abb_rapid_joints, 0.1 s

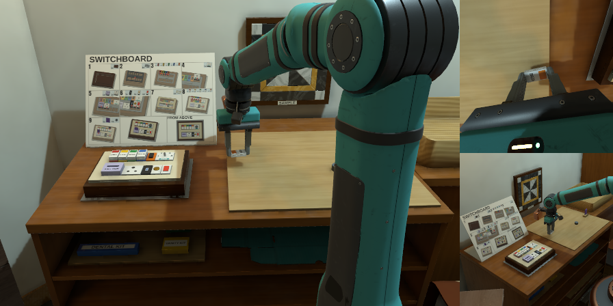R joints -25 -1 114 0 67 8, 572 240 837, 0 0 -100, -29 96 0, 42. Camera -379 145 1318, 88 11 -46, 12 -99 -1
MoveAbsJ [-25.3,-0.7,113.6,-0.1,66.6,8.4], vmax, fine, tool0;
g_MoveTo 42.1;

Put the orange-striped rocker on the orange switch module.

MoveAbsJ [-29.6,-0.4,109.8,-0.2,70.4,30.0], vmax, fine, tool0;
g_MoveTo 32.2;
